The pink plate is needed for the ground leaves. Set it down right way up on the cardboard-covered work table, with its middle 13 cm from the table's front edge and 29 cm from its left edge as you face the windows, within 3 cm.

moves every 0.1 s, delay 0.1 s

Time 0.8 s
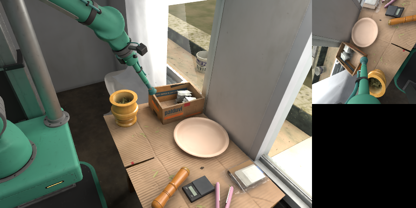C538 R498619424543588521456540420040e396499367

R537519490510508489500
R540523489508509491500
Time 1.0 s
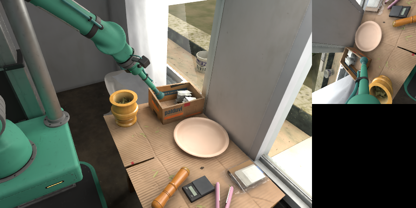C538 R505623422551582525456550426040e398500367

R541526488507508494500
R539528488505508497500
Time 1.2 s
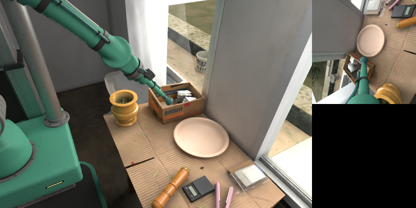C538 R514629420557578526454556431040e404503369

R538530488503508501500
R537531488501508504500
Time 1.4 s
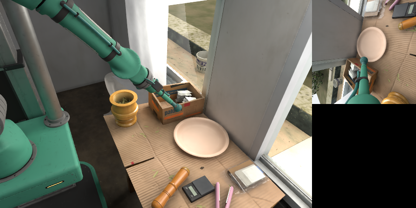C538 R523635418559577525450559436040e413507372

R534531489500508507500
R529530490499508510500
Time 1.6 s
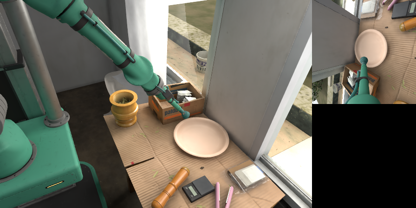C538 R531643416556580521443556440040e422512375

R524528491499507511500
R519525493499506510500
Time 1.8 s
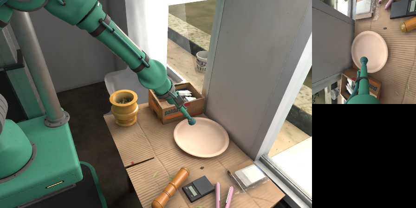C538 R537650414550585518435550443040e432516377

R512519496499504508500
R505508498
